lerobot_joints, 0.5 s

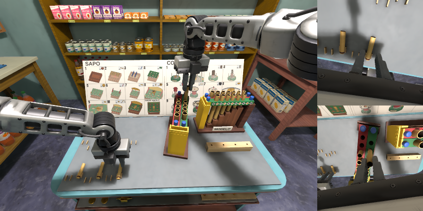R joints 106 9 -117 47 -62 85 20, 590 -114 271, 0 0 -100, 21 -98 0, 13. L joints 88 38 -117 109 -102 64 -104, 386 153 64, 0 0 -100, 3 -100 0, 25. Torso joints 478. Base. Head 0 39. Camera 126 0 553, 78 0 -63, 0 -100 0
{"right_j1.pos": 106.4, "right_j2.pos": 9.5, "right_j3.pos": -116.5, "right_j4.pos": 46.9, "right_j5.pos": -61.9, "right_j6.pos": 84.6, "right_j7.pos": 20.5, "right_grip.pos": 12, "left_j1.pos": 87.9, "left_j2.pos": 38.4, "left_j3.pos": -117.2, "left_j4.pos": 108.8, "left_j5.pos": -101.8, "left_j6.pos": 63.6, "left_j7.pos": -104.5, "left_grip.pos": 23, "t1.pos": 478.1, "forward.pos": 0.0, "left.pos": 0.0, "turn_left.pos": 0.0, "pan.pos": 0.0, "tilt.pos": 38.9}

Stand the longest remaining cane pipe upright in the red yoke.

{"right_j1.pos": 105.9, "right_j2.pos": 9.8, "right_j3.pos": -116.7, "right_j4.pos": 48.0, "right_j5.pos": -62.4, "right_j6.pos": 83.5, "right_j7.pos": 21.0, "right_grip.pos": 9, "left_j1.pos": 87.0, "left_j2.pos": 38.0, "left_j3.pos": -117.6, "left_j4.pos": 107.9, "left_j5.pos": -102.4, "left_j6.pos": 63.0, "left_j7.pos": -104.1, "left_grip.pos": 23, "t1.pos": 478.1, "forward.pos": 0.0, "left.pos": 0.0, "turn_left.pos": 0.0, "pan.pos": 0.0, "tilt.pos": 38.9}
